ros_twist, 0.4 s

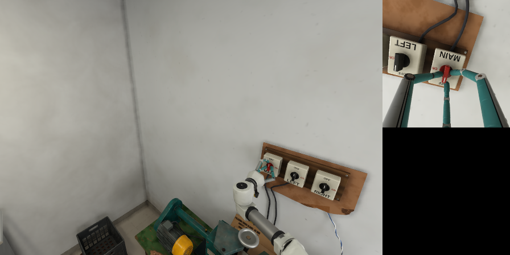R 958 -224 1443, 85 -52 0, 50 82 26, 25, tips 0 -17 199, 18 8 200, -16 11 200. Base. Camera 79 15 1983, 91 20 -36, 22 -98 0

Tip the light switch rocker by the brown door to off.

twist: {linear: {x: 0.002, y: 0.003, z: -0.003}, angular: {x: -0.42, y: 0.26, z: 0.00}}
gripper: {position: 0.025}
thumb: {thumb_x: 0.000, thumb_y: -0.005, thumb_z: 0.001}
index: {index_x: -0.003, index_y: 0.004, index_z: 0.000}
middle: {middle_x: 0.000, middle_y: 0.000, middle_z: 0.000}
cmd_vel: {linear: {x: 0.000, y: 0.000}, angular: {z: 0.000}}
